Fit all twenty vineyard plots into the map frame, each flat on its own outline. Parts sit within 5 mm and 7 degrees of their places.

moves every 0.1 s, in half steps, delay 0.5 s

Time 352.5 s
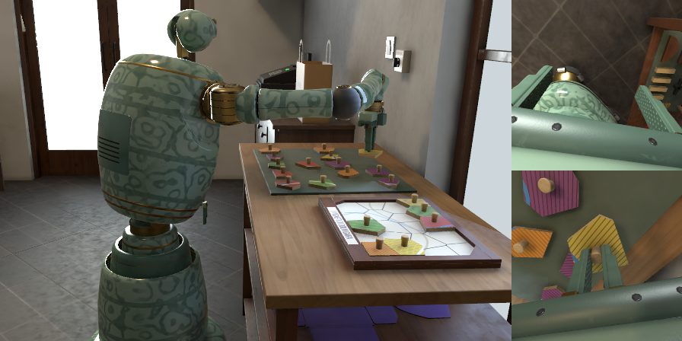C516 R596589638501600501561499579014e561541574 L435688711499600500600501490110e388622658

R464500373498576501500
R464500373498576501500
R465500375498578501500e423526417
R465500375498578501500e417528427
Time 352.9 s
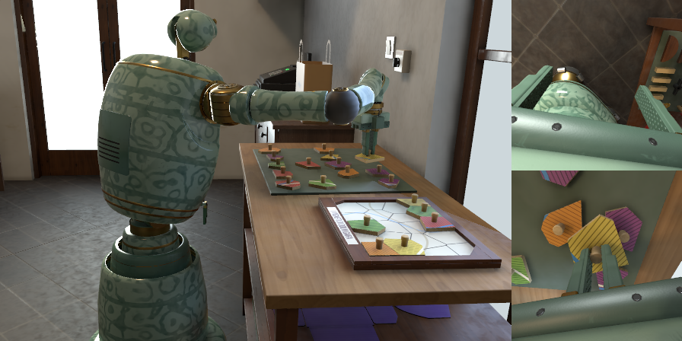C516 R590588614501600501592499538014e554541550 L435687711499600500600501490110e388622658

R465500375498576501500e411526433
R465498375500576500500e409514441
R464498373500578500500e410506450
R465498375498576501500e409502457
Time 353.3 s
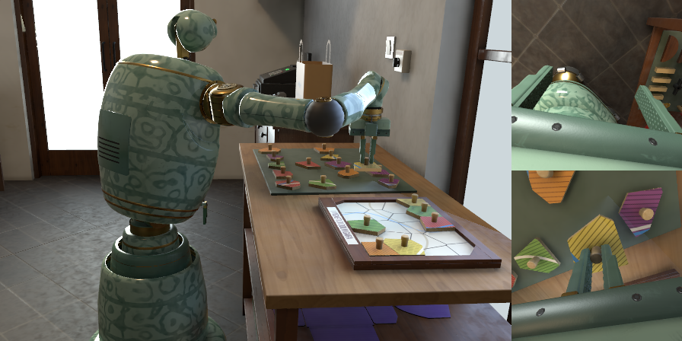C516 R583588588501600501599499484014e540545529 L435687711499600500600501490110e388622658

R465500375498576501500e411502465
R466502379500574500500e418496473
R469504393500566500500e432498481
R475508411498554501500e450500489
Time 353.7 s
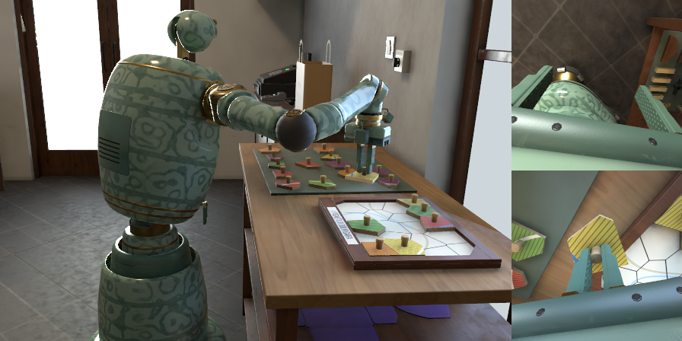C516 R576588562501600501576500435014e522550515 L435687711499600500600501490110e388622658

R484510440498538501500
R490510462500524500500
R495508482
R497508495
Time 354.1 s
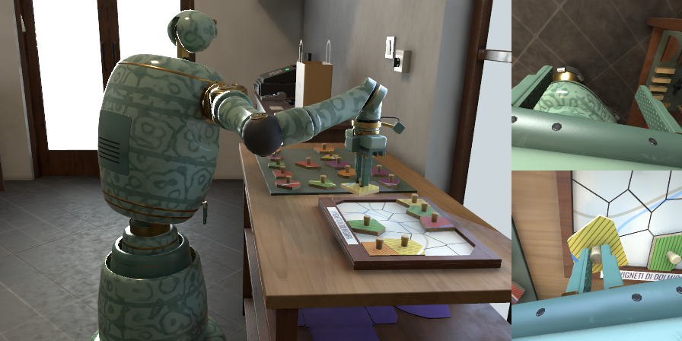C516 R569588537501600501530501405014e504551508 L435687711499600500600501490110e388622658

R500506500
R500504500
hold
hold
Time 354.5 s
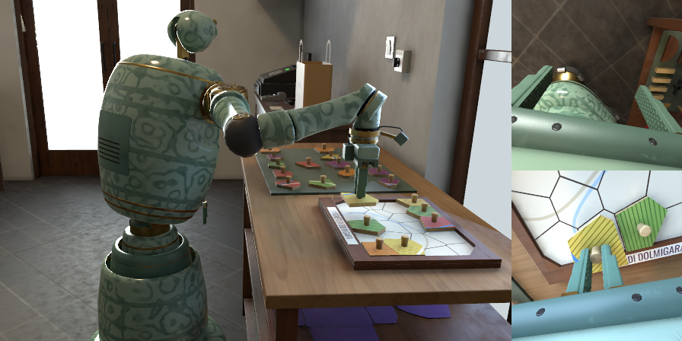C516 R565590522500600501500501400014e496551506 L435687711499600500600501490110e388623658

hold
R500508500
R501518502
R499524503
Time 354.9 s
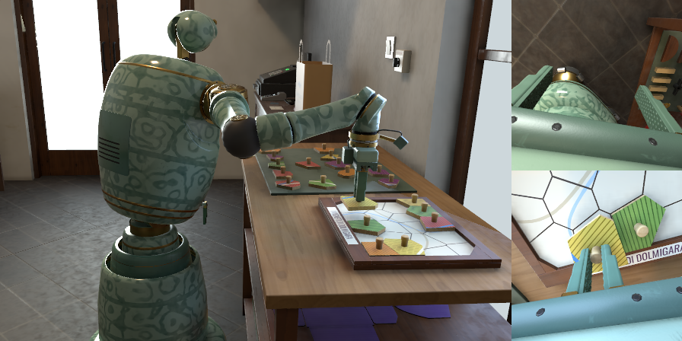C516 R565592522500600501500501400014e495552506 L435687711499600500600501490110e388623658

R498522501e501518502
R500518500500502500500e501518502
R499514498
R499512498
R496510498
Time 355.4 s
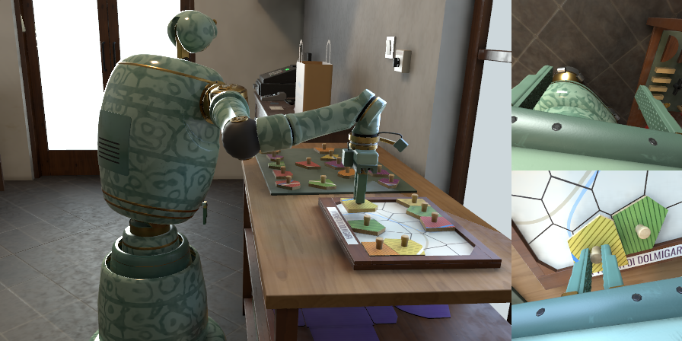C516 R565594522500600501500501400014e495553506 L435687711499600500600501490110e388623658

R496508498
R499504498
R500502500
hold
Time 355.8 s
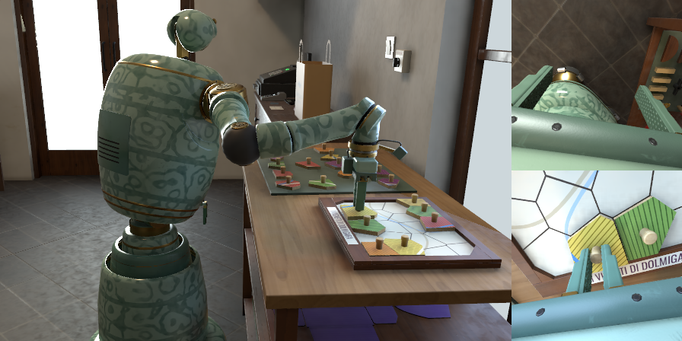C516 R565598522500600501499501400014e495556506 L435687711499600500600501490110e388622658

hold
R499500498500500500522
hold
hold
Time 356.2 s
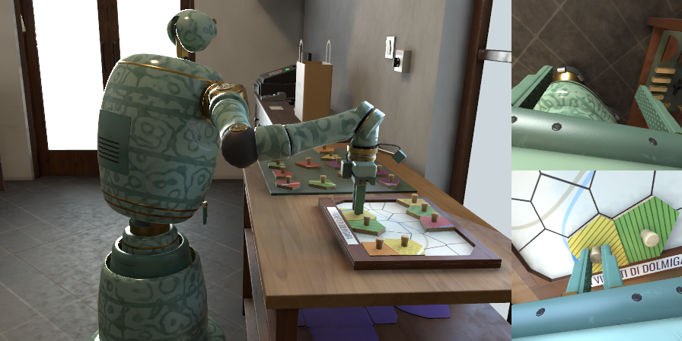C516 R565600522501600501499501400014e494557506 L435687711499600500600501490110e388622658

hold
R498496501
R498488501
R499478503
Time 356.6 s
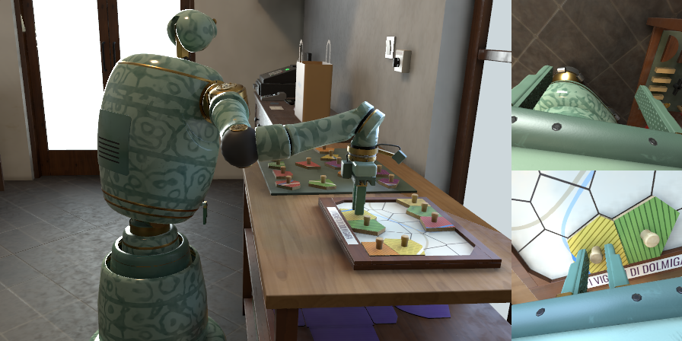C516 R565600521500600500499500400036e494557506 L435687711499600500600501490110e388622658

R501466511500498500500e506482499
R501460522500496500500e509480500
R502462547500492500500
R502470572500488500500
R500484601500484500500e538480506
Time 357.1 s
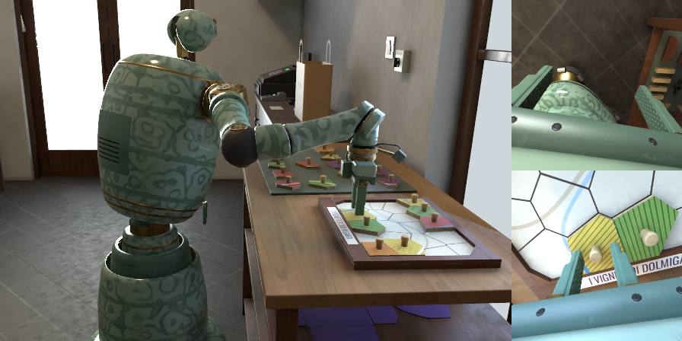C516 R565599521500600500499500400036e494556506 L435687711499600500600501490110e388622658

R499494620500480500500e553488511
R495500629500478500500e563488517
R493500633500478500500e569488520
R488500633502480499500e576486528
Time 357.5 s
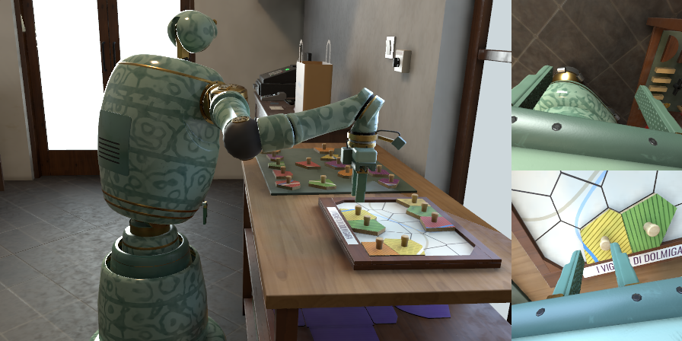C516 R565592527501600500502500400036e496552506 L435687711499600500600501490110e388623658

R485498635503480501500e587488540
R482500634501478502500e596492551
R480500634502478499500e596492563
R474498632502478499500
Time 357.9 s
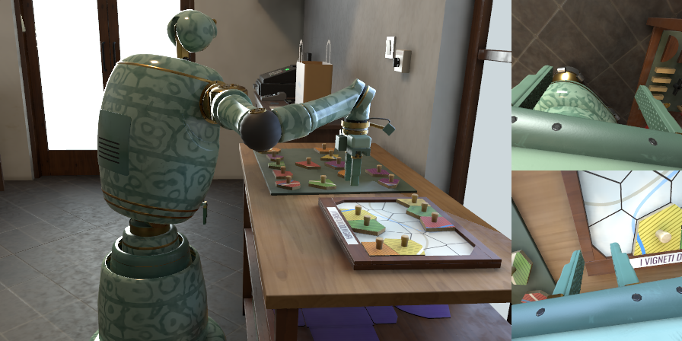C516 R565590551501600500516500401036e507548508 L435687711499600500600501490110e388622658

R470500632503478501500
R468498633503478501500
R466498630502478499500e586498614
R461498630502478499500
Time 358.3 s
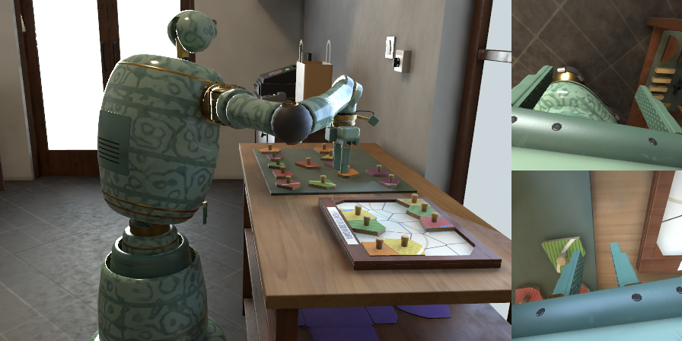C516 R562590578500600500530500405036e525545517 L435687711499600500600501490110e388623658

R459498629502480499500
R453500628501480502500
R449500625503478501500
R445498626502478499500
